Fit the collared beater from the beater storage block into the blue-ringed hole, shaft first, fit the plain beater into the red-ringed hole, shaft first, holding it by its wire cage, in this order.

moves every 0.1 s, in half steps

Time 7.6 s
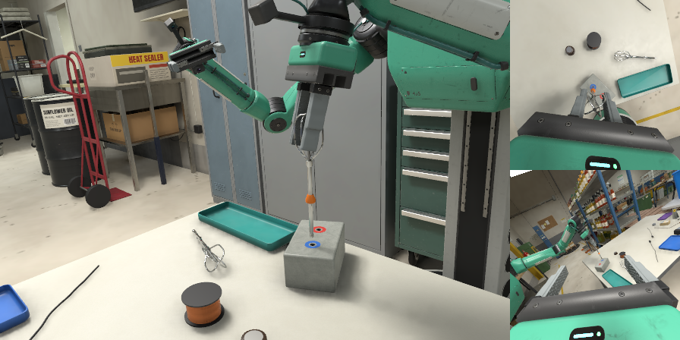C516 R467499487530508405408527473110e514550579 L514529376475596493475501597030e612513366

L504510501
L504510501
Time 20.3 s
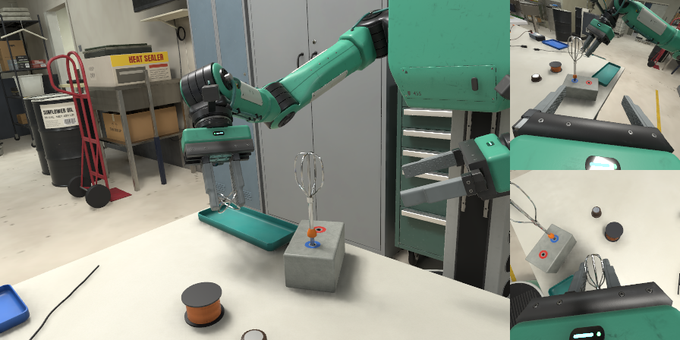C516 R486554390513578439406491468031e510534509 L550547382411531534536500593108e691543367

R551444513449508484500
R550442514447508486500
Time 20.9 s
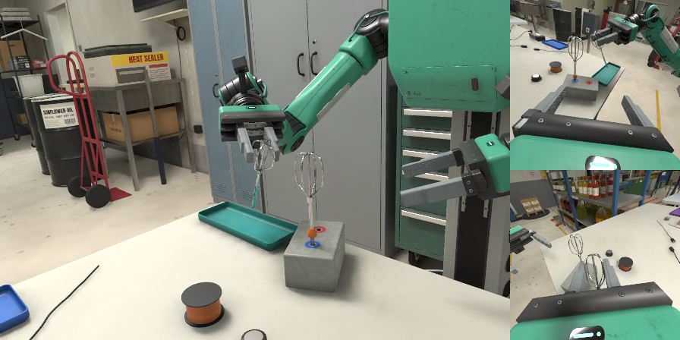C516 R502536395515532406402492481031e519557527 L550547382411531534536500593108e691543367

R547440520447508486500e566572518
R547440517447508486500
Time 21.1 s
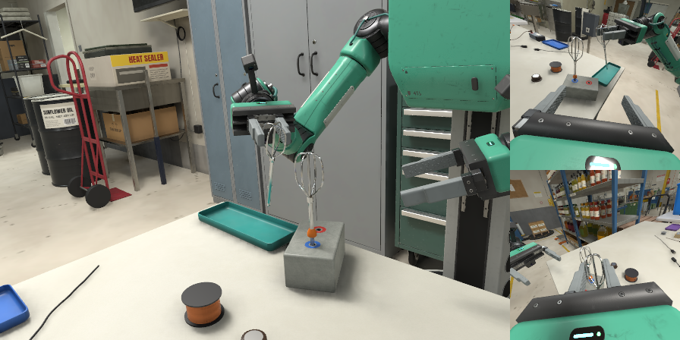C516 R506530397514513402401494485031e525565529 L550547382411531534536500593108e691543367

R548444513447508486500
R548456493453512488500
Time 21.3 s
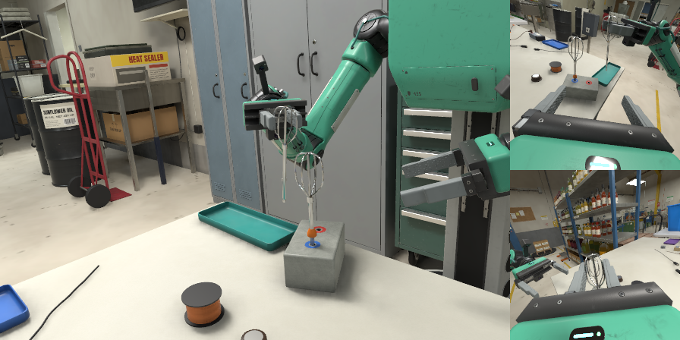C516 R511524398511494401401496489031e533571529 L550547382411531534536500593108e691544367

R545474471462516491500
R537492455474514492500
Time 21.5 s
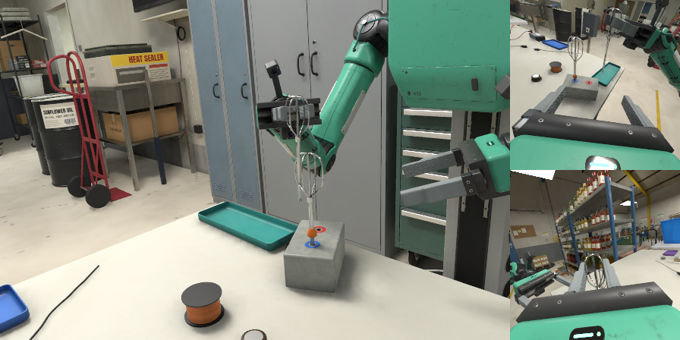C516 R516521395505480402400498495031e541576526 L550547382411531534536500593108e691544367

R524504454487510496500
R512506467496506499500
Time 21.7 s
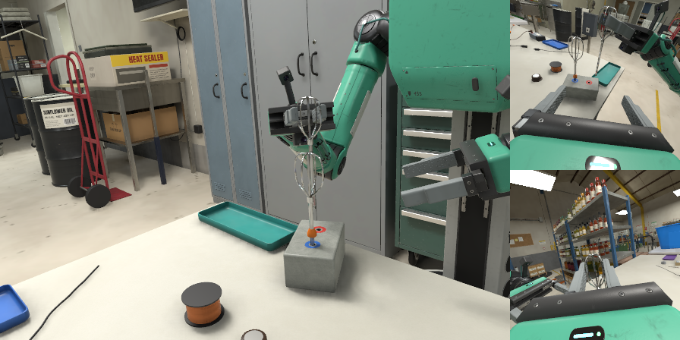C516 R519521390501475403400500499031e546577521 L550547381411531534536500593108e691544367

R507504481500504500500
R504500493500502500500
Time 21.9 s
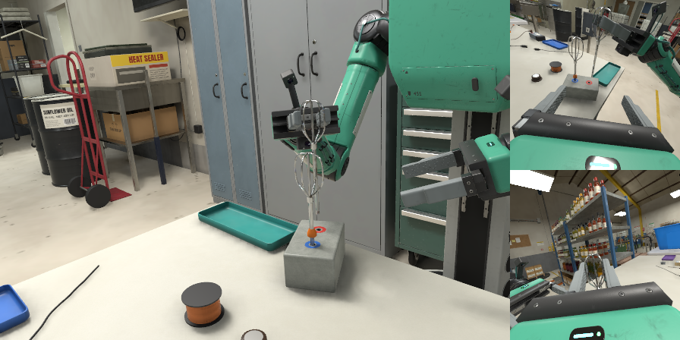C516 R519522387500474403400500500031e547577519 L550547381411531534536500593108e691544367

hold
hold
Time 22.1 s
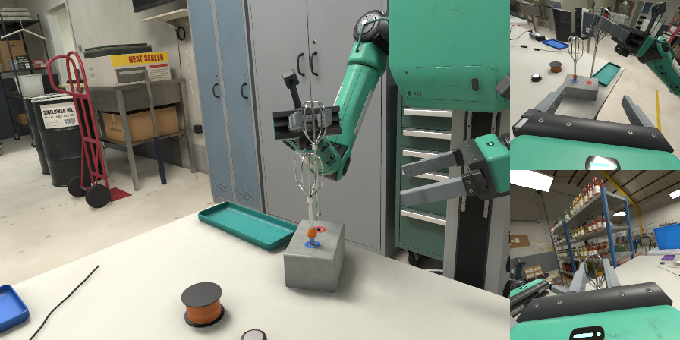C516 R519522387499474403400500501031e547577519 L550547381411531534536500593108e691544367

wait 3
R500498503
hold
hold
R501498501
hold
hold
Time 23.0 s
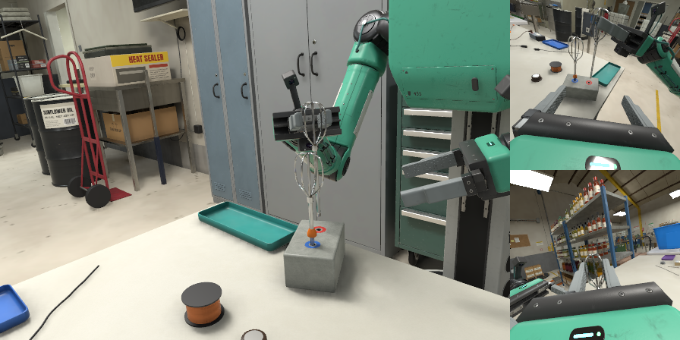C516 R519522386499474403400500501031e547577519 L550547381411531534536500593108e691544367

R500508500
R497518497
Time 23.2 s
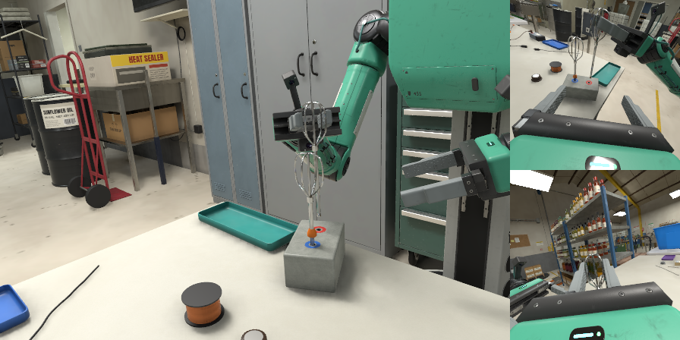C516 R519523386499474403400500501031e547577519 L550547381411531534536500593108e691544367

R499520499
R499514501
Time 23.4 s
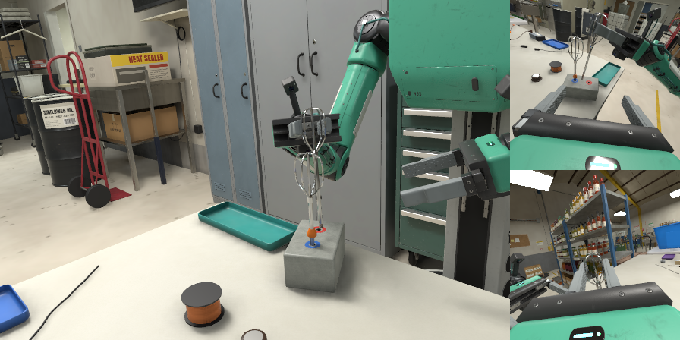C516 R519526386500474403400500500031e547577519 L550547381411531534536500593108e691544367

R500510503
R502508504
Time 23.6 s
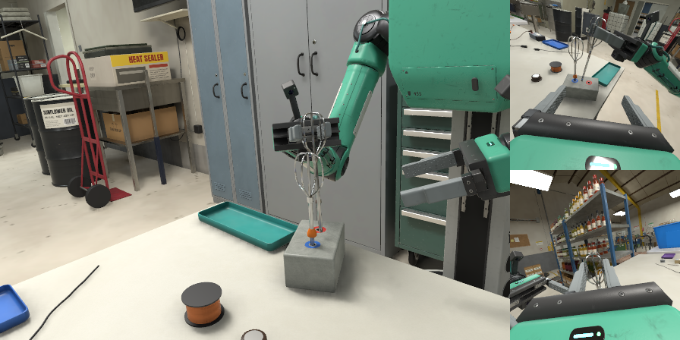C516 R519527386499474403400500501031e547577520 L550547381411531534536500593108e691544367

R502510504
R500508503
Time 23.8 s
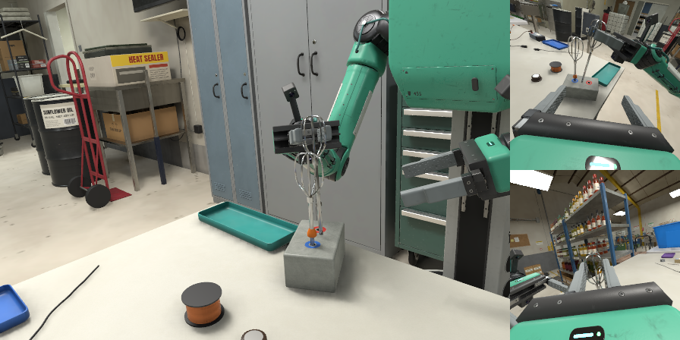C516 R519528386499474403400500501031e547577520 L550547381411531534536500593108e691544367

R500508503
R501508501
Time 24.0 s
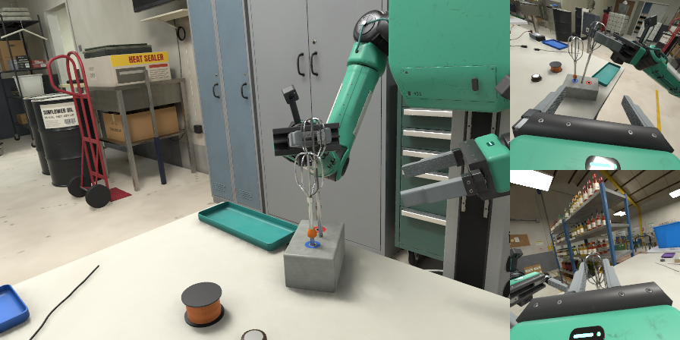C516 R519529386500474403400500500031e547577521 L550547382411531534536500593108e691544367

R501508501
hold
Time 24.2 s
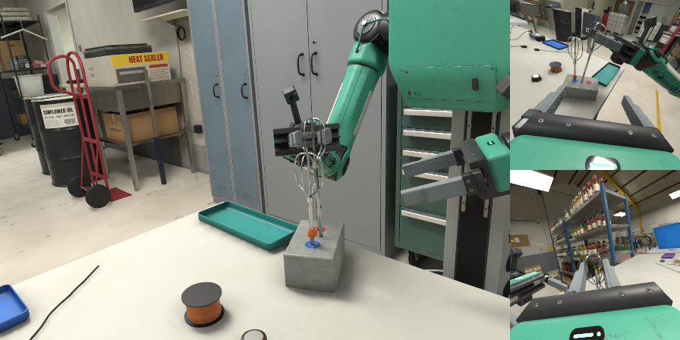C516 R519529386500473404400500501031e547578521 L550547382411531534536500593108e691544367

hold
hold
R500500500
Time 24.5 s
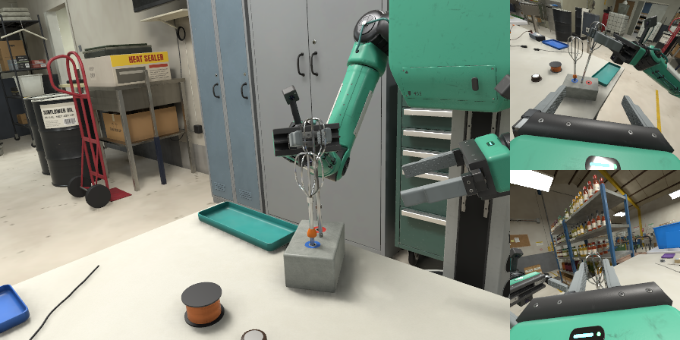C516 R519529386500473404400500501031e547578520 L550547382411531534536500593108e690544367

R501490501
R501480501503500500500
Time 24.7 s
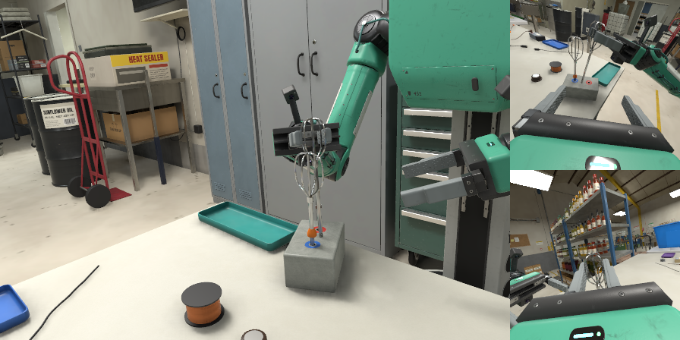C516 R519529386500474403400500500031e547577520 L550548381411531534536500593108e691544367

R503472503507500501500 L502496504
R503476503513500501500
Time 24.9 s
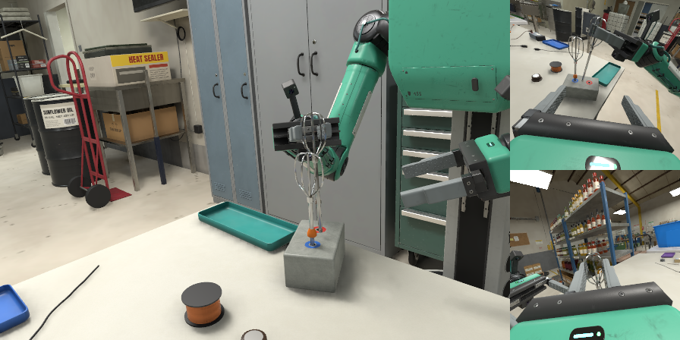C516 R519526385500477403400500500031e546577520 L550547381411531534536500593108e691544367

R503488503518500501500
R501494501520500500500
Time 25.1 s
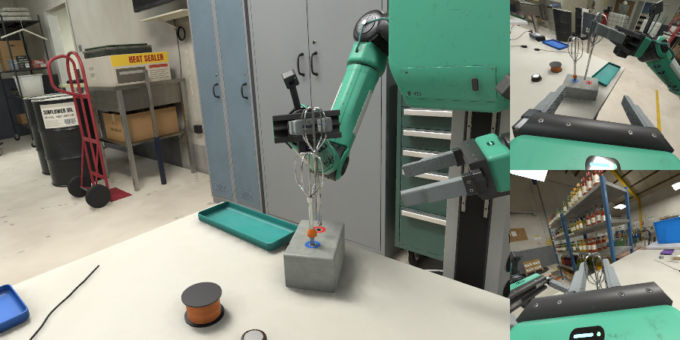C516 R519525386500483401400499500031e547576518 L550547382411531534536500593108e691543367

R501496501517500500500
R500496503511500500500
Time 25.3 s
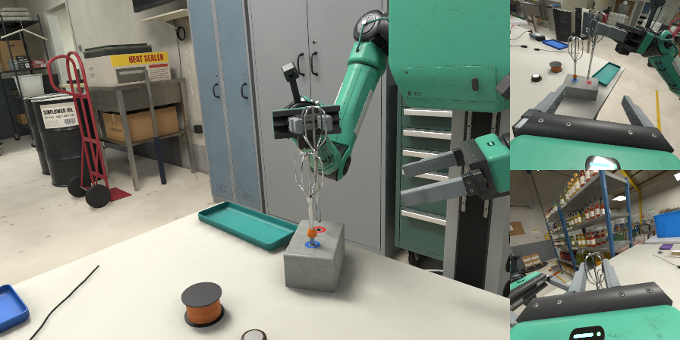C516 R519525385499490401400500501031e547576516 L550547382411531534536500593108e691543367

R500498503506500500500
R500498503503500500500
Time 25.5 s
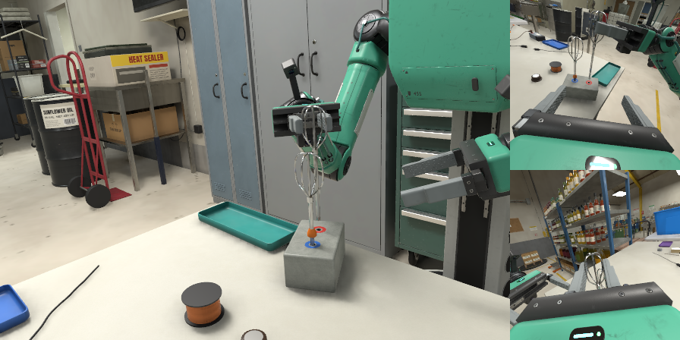C516 R519525385499492400400500501031e547576516 L550547382411531534536500593108e691543367

hold
hold
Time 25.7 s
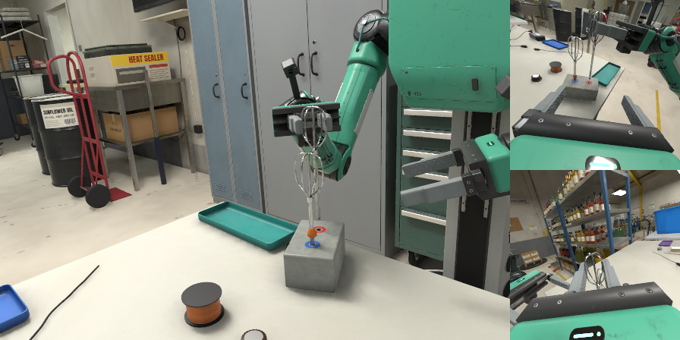C516 R519525385499493400400500501031e547576515 L550547382411531534536500593108e691543367

hold
R500500503
R500506503499500501500
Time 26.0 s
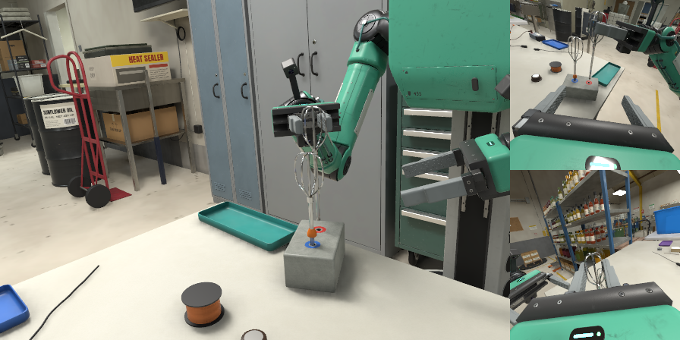C516 R519525385499493400400500501031e547576515 L550547382411531534536500593108e691543367

R500510503
R503510503
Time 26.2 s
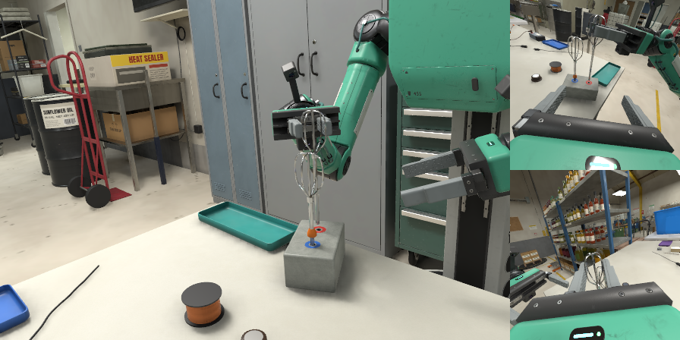C516 R519527385499492400400499501031e547576516 L550547382411531534536500593108e691543367

R503508503
R500510503
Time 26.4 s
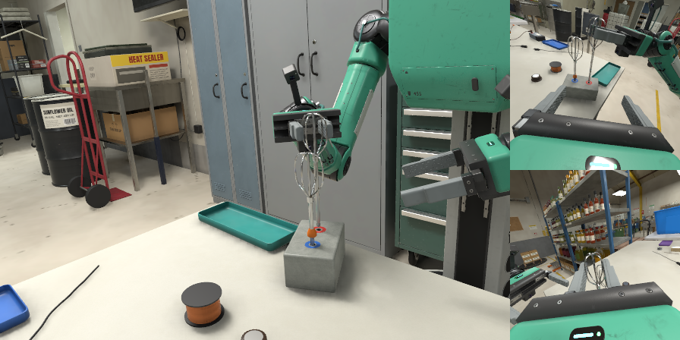C516 R519528385500492400400499501031e548576517 L550547382411531534536500593108e691543367

R500510503
R500510503
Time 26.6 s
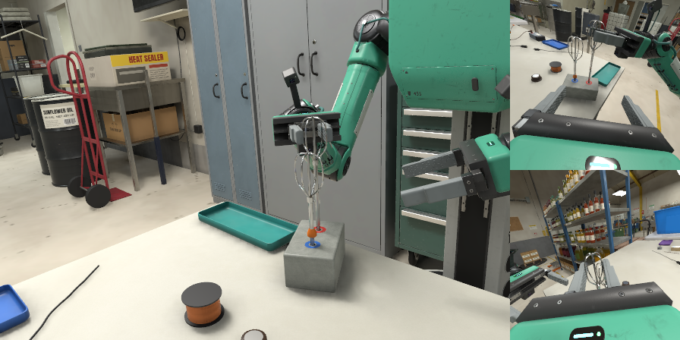C516 R519529385500492400400499500031e547576517 L550547382411531534536500593108e691543367

R502510504
R500510503
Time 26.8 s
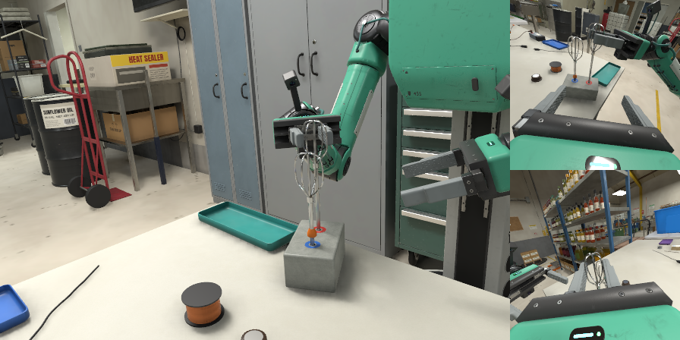C516 R519530385500492400400499500031e548577518 L550547382411531534536500593108e691543367

R500504503
hold
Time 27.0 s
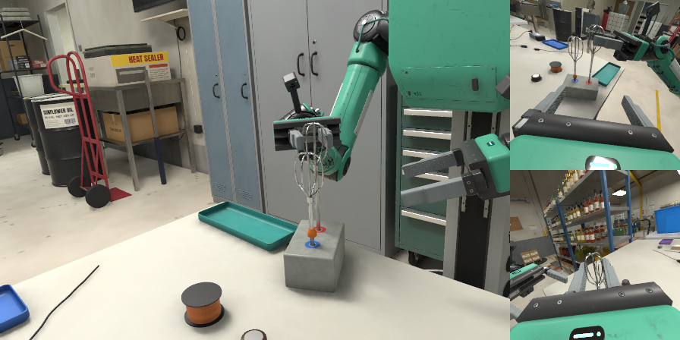C516 R519531385500492400400499500031e548577518 L550547382411531534536500593108e691543367

hold
R500510503
R500522503
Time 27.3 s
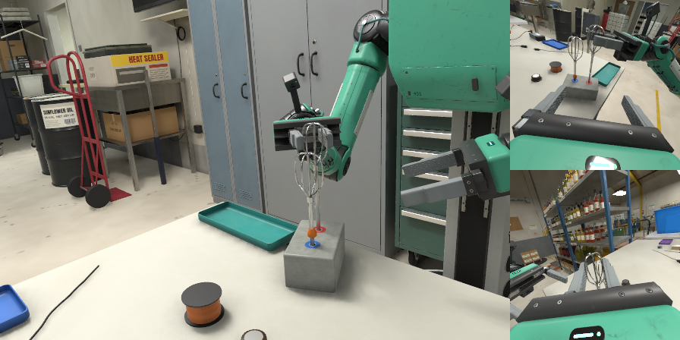C516 R519532385500492400400499500031e548577518 L550547382411531534536500593108e691543367

R500530503
R500530503
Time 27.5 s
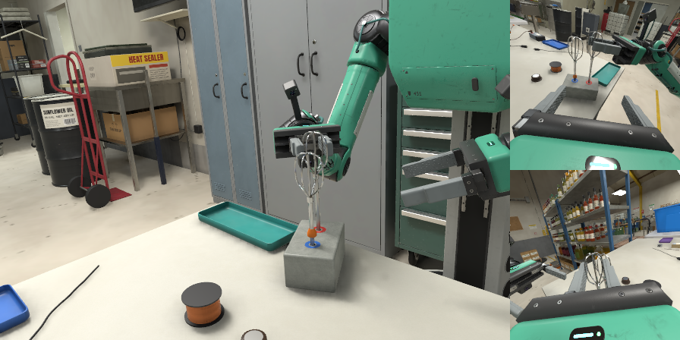C516 R519535385500492400400500500031e548578520 L550547382411531534536500593108e691543367

R500524503
R500516503
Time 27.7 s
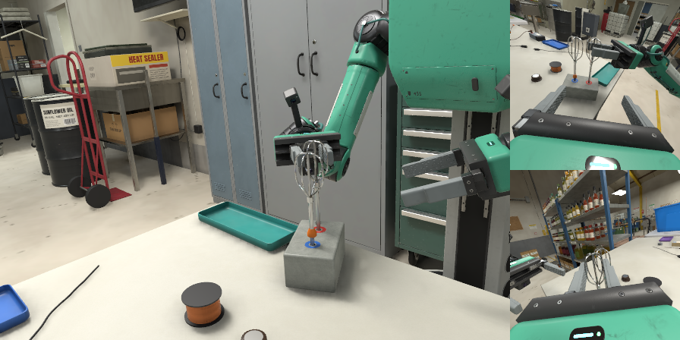C516 R519538385500492400400500500031e548578521 L550547382411531534536500593108e691543367

R500508503
R500504503500502500514
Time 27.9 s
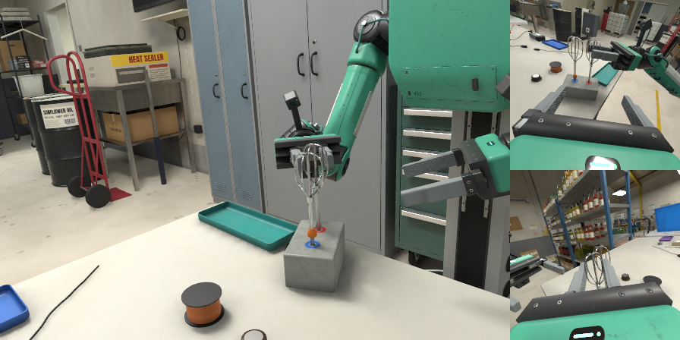C516 R519539385500492400400499500031e548578521 L550547382411531534536500593108e691543367

hold
R500500503
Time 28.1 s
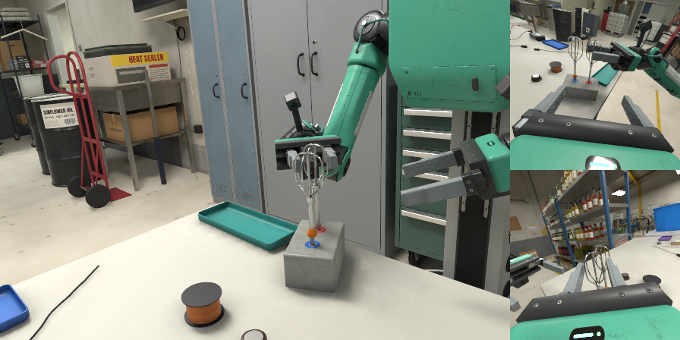C516 R519540385499492400400500501045e548578521 L550547382411531534536500593108e691544367

hold
hold
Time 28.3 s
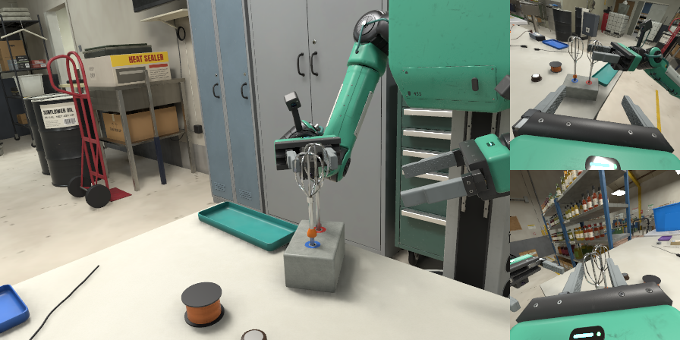C516 R519539385499492400400500501045e548578521 L550547382411531534536500593108e691544367

hold
hold
hold
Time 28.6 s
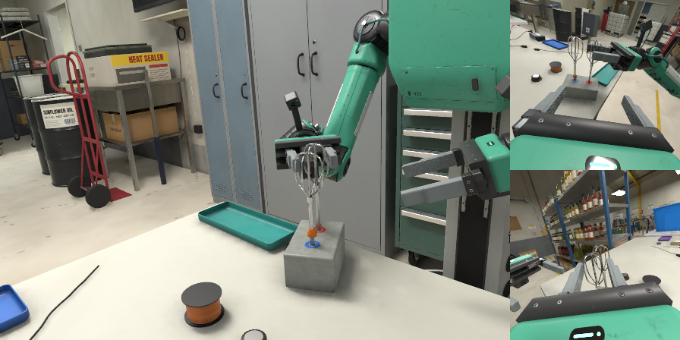C516 R519539385499492400400500501045e548578521 L550547382411531534536500593108e691544367

hold
R500498514
R501498528
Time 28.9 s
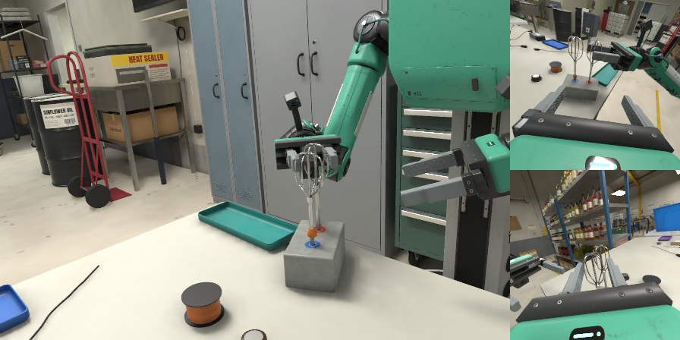C516 R519539386499492400400500501045e548579522 L550547382411531534536500593108e691543367

R501498545
R501494559500500500507
